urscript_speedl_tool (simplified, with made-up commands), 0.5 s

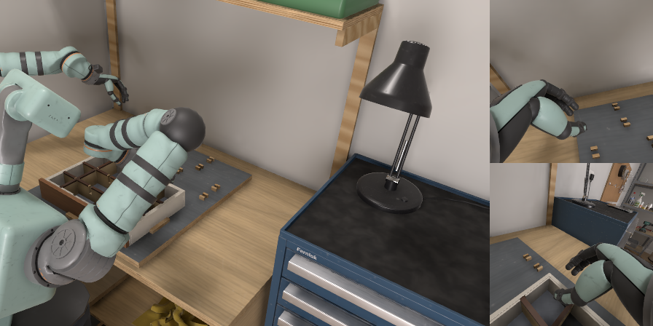R -170 690 1025, 20 84 50, 96 -6 -28, 36, tips 12 15 105, 18 64 106, 3 64 105. L -353 640 1378, 51 85 -16, -31 0 -95, 22, tips 13 -22 105, 18 -57 105, 3 -57 105. Base. Camera 839, 4 52 85, 100 -8 0

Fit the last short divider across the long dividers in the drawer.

right: speedl(in_tool([0.083, 0.130, 0.004, 0.41, 0.04, -0.57]), a=5)
right: rq_move(0)
right: set_thumb([0.000, -0.038, -0.001])
right: set_index([-0.002, 0.039, -0.003])
right: set_middle([0.000, 0.040, 0.001])
left: speedl(in_tool([0.005, 0.062, 0.085, -0.13, -0.03, 0.19]), a=5)
left: rq_move(185)
left: set_thumb([0.000, 0.000, 0.000])
left: set_index([0.000, 0.000, 0.000])
left: set_middle([0.000, 0.000, 0.000])
set_base([0.000, 0.000, 0.000])
